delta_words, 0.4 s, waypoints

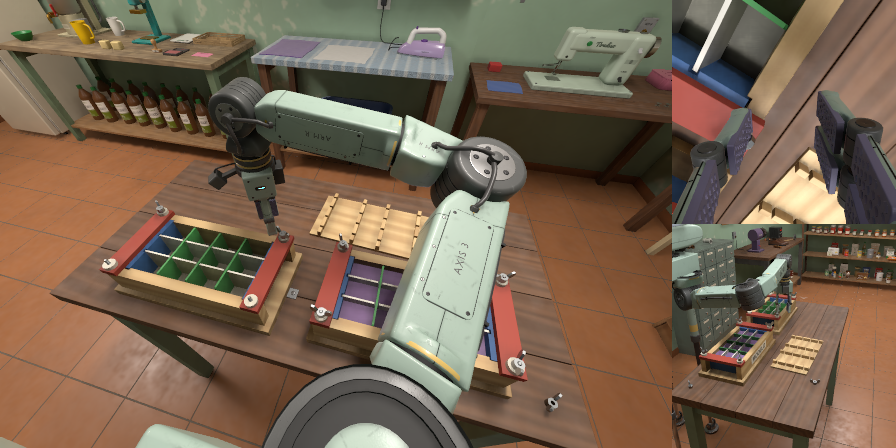R -147 424 404, 0 100 -1, -31 1 95, 45. Base. Camera 549, 0 74 68, 100 0 0

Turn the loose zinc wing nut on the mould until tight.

R right 26 away 19 ccw 10 close 1 B500500500
